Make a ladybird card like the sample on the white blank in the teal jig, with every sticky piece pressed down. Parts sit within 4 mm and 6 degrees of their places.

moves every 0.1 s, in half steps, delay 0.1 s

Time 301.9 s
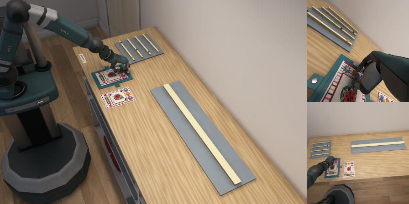C547 R462769552499600500597501526000t517535606i519555608m507544568e368662523

Rt500501500i500499500
R500500500t500499500i500501500
Rt500497500i500503500
hold
Rt500499500i499504500m500500502
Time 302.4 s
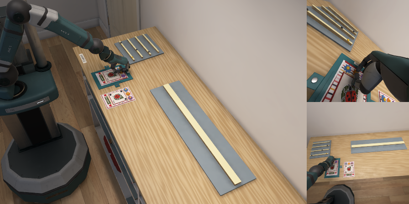C547 R462770552499600500597500526001t517534606i519557608m507544568e368662523

Rt500501500m500500504
Rm500499504
R500498500m500499503
R500492500m500500502
R500486500
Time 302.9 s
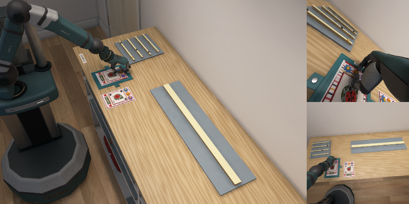C547 R462769552499600500597501526002t517534606i518560608m507543573e368662523

Rm500501501
hold
hold
R499498498t501504500i501494500
R498498499499500498500
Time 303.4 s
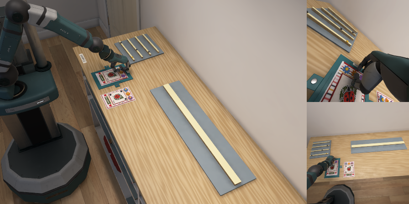C547 R462768552500600500597500526002t517535606i518559608m507544574e367662522

Rt500504500
R500502500i501495499
R500506500
R500510500t500497500i500499500
R500510500t500500499i500498499m500500499
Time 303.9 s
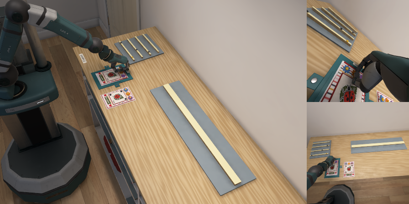C547 R462769552500600500597500526000t518538606i519552608m507544574e368662522

R500508500t500501499i500498499m500500497
R498506499
Rm500500497
Ri500499500m500500497
hold
hold
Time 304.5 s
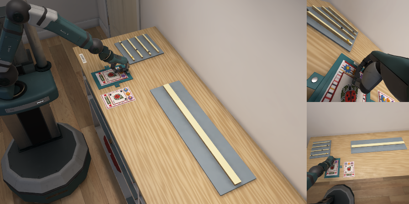C547 R462769552500600500597500526000t517538605i519550607m507544569e368662523

R500496500
R501484502t500500501i499503501m500500502
R507462508501498502500t500499501i499506501m500499504
R514448521500496500500t500496501i499509501
R530458547500492500500t500496500i499508500m499499503
R545476570500490500500m499500502
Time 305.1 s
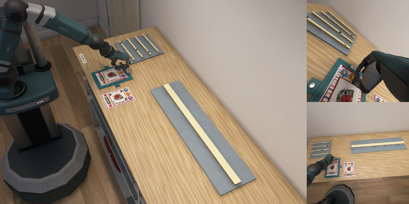C547 R464761555500600500596500528000t517536606i518557608m507543572e367661523

R552490579500488500500
R549492577500490500500m500501501
R540494567500492500500
R530496554502494499500
R517496530501496498500
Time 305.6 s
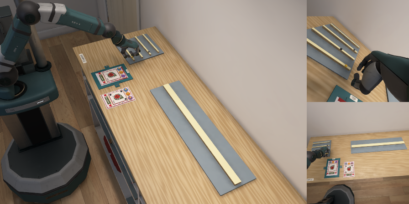C547 R476759573499600499593501536003t517534606i518561608m506543574e377669531

hold
hold
R498500501
R499502502
R495514510500498500500
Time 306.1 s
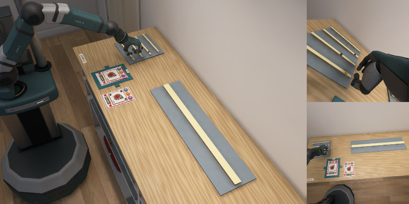C547 R478758576500600500593500537003t517534606i518561608m506544574e378670532

R489526518500496500500
R489532518
R491530513500498500500
R496524507
R497520505
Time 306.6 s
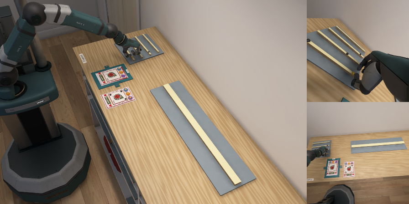C547 R476765580500600500592500540003t517534606i518561608m506544574e379671534

R499512502
hold
R498500501500500500500
hold
hold
hold
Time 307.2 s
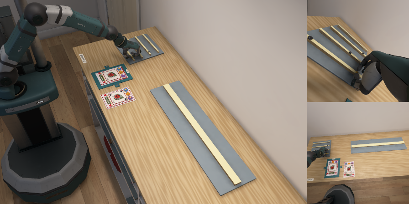C547 R476767580500600500592500540003t517534606i518561608m506544574e380672534

Rt500505500i500495500
hold
Rt500504500
Rt500497500i500495500
Rt500498499i500499499
Ri500498499m500500498
Rt501502499i501498498m500500497
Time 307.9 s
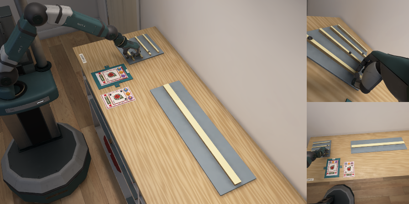C547 R476767580500600500592500540000t517535606i519556608m506544574e380672534

Ri500498499m500500497
Rm500500497
Rm500500497
Rt500502499
R500492500
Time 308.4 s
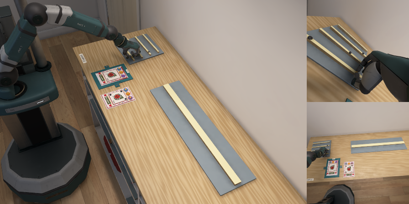C547 R476767580500600500592500540000t518535606i519556607m506544569e380672534

R499470498
R496454487
R487460462500504500500
R479476435500510500500
R475488415500514500500
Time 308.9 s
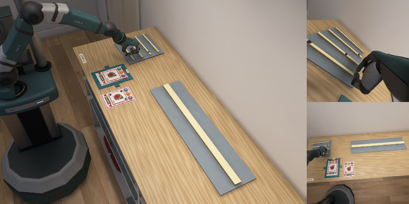C547 R474760575500600500593500538000t518535606i519556607m506544569e374667530

R470496405500516500500
R470500403500516500500
R473502406498514501500
R479502421498512501500
R482500439499510502500
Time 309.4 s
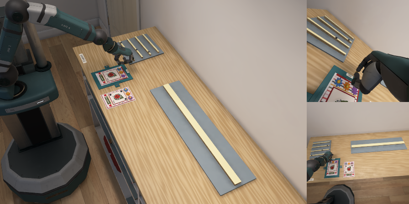C547 R466759551500600500597500525000t518535606i519556607m506544569e365660521

R490500465501506502500
hold
R501500498500500500500
hold
hold
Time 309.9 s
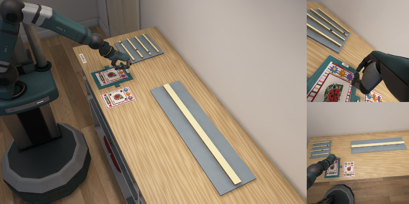C547 R465759545500600500598500521000t518535606i519556607m506544569e364660520

R501520498
R503540497
R503542497
R503532497500500500500
R501526498
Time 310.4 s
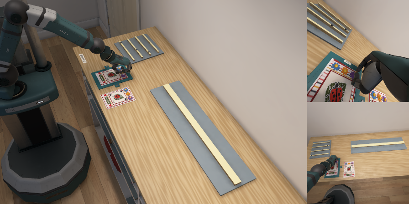C547 R465766545500600500598500521000t518535606i519556607m506544569e368662520

R500522500
R500512500
hold
Rt500501500i500499500
R498500501t500499500i500501500
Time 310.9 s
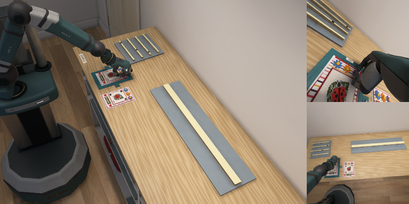C547 R465769545500600500598500521000t518535606i519556608m506544569e370663521

Rt500498500i500502500
hold
Rt500499500i500503500m500500502
Rm500499503
Rm500499503
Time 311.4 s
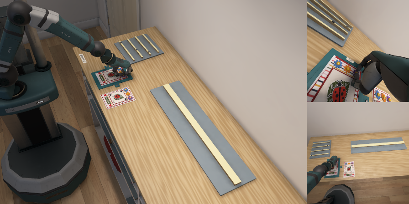C547 R465769545500600500598500521002t518534606i519559607m506543570e370663521

Ri499501500m500500503
R500492500m500501503
R500486500
hold
hold
hold
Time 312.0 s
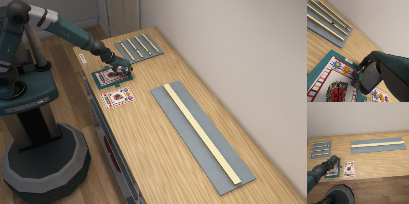C547 R465768545500600500598500521003t518534606i518560608m506544574e369662521

R499500498t500505500i501495500
R499498498500502500500
R499498498
R499500498i500495500
R500506500500500500500i500495500
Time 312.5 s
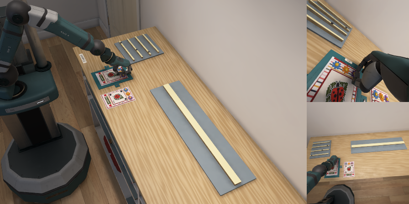C547 R465767544500600500598500520000t518539606i519555608m506544574e369662520

R500510500t500496500i499500500
R500510500t500500499i500498499m500500499
R498508501t500502499m500500497
R498506501i500498499
Ri500498500m500500497
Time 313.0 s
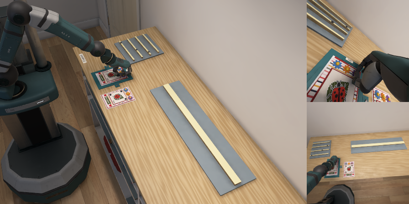C547 R465769545500600500598500520000t518539605i519552607m506544572e370662521

Rm500500497
hold
Rm500500498
hold
hold
R499496498i500500501
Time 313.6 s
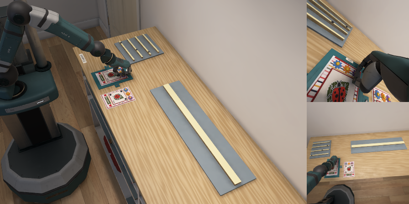C547 R465769545500600500598500520000t518539605i519551607m507544568e370663521

R500484500t500499501i499503501m500500502
R509462510500498500500t500498501i499505501m500500505
R520446527500496500500t500495501i499508500m500500505
R540458553500492500500t500495501i499507500m500499503
R559480574500488500500t500496500m500500502
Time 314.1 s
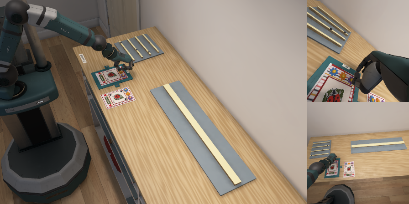C547 R470760550500600500597500523001t517535606i518559608m507544573e369662522

R568494584500488500500
R568496584500488500500
R566496585500490500500
R567496587501490498500
R564496585501490498500
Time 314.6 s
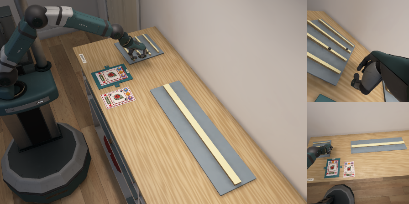C547 R488759573499600500594501533003t517533606i518561608m507544574e385675532

R561496580501492498500
R553498568502494499500
R543498554501494498500
R523498531
hold
